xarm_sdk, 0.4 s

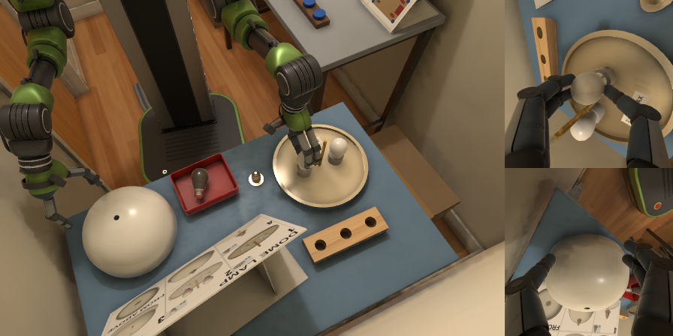R 520 -213 83, 13 20 -97, -86 51 -1, 99, tips 0 -59 146, 12 58 147, -12 58 147. L 524 347 80, 56 13 -82, -80 -20 -57, 38, tips 0 29 145, 12 -27 147, -12 -26 146. Base. Camera 933 168 868, -46 5 -89, 20 98 -5
right.set_servo_cartesian([520.2, -212.7, 82.6, -179.5, 13.6, -120.4])
right.set_gripper_position(669)
right.move_thumb(0.0, -58.7, 145.7)
right.move_index(11.5, 57.6, 146.7)
right.move_middle(-11.5, 57.6, 146.8)
left.set_servo_cartesian([523.5, 346.8, 80.5, -145.3, -0.5, -76.3])
left.set_gripper_position(258)
left.move_thumb(0.0, 28.8, 144.5)
left.move_index(11.5, -27.1, 146.6)
left.move_middle(-11.5, -26.2, 146.2)
base.move(0.0, 0.0, 0.0)

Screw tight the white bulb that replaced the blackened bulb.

right.set_servo_cartesian([520.5, -212.6, 82.5, -179.5, 13.6, -120.4])
right.set_gripper_position(668)
right.move_thumb(0.0, -58.9, 145.6)
right.move_index(11.5, 57.6, 146.5)
right.move_middle(-11.5, 57.6, 146.7)
left.set_servo_cartesian([523.9, 349.3, 80.2, -144.9, 0.0, -128.8])
left.set_gripper_position(160)
left.move_thumb(0.0, 1.4, 134.3)
left.move_index(11.5, -6.0, 139.7)
left.move_middle(-11.5, -6.4, 139.5)
